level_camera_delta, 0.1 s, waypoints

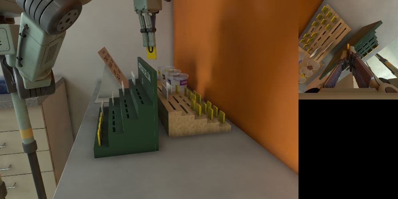R 3 34 749, 4 100 0, -60 2 -80, 4. Base. Camera 359, -1 30 95, 100 4 0

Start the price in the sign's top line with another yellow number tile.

R481501463501531501496 B499501500
